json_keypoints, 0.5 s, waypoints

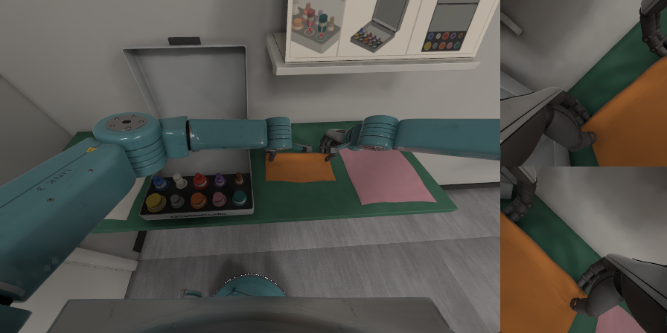R 563 -274 30, 0 0 -100, 100 4 0, 24, tips 15 27 124, 21 66 125, 4 66 125. L 565 -74 30, 0 0 -100, -100 -4 0, 24, tips 15 -27 124, 21 -67 125, 4 -67 125. Base. Camera 176 0 490, 59 0 -81, 0 -100 0
{"right": {"points": [563.4, -273.7, 149.8, 541.4, -274.8, 29.8, 585.2, -273.2, 29.8], "thumb": [15.1, 27.3, 124.2], "index": [21.0, 66.3, 125.4], "middle": [4.0, 66.0, 125.1]}, "left": {"points": [564.2, -73.6, 149.6, 542.4, -74.7, 29.5, 586.8, -73.1, 29.7], "thumb": [15.0, -27.2, 124.4], "index": [20.7, -66.5, 125.5], "middle": [3.9, -66.7, 124.9]}, "base": [0.0, 0.0, 0.000]}

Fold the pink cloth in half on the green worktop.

{"right": {"points": [538.3, -284.7, 232.5, 507.2, -285.9, 112.5, 569.1, -284.2, 112.4], "thumb": [15.1, 18.6, 124.2], "index": [21.1, 75.5, 125.5], "middle": [4.0, 75.0, 125.1]}, "left": {"points": [531.0, -65.1, 233.1, 499.8, -66.3, 113.2, 561.2, -64.6, 112.9], "thumb": [15.0, -18.9, 124.4], "index": [20.7, -74.8, 125.5], "middle": [3.9, -74.9, 124.9]}, "base": [0.0, -0.2, 0.000]}
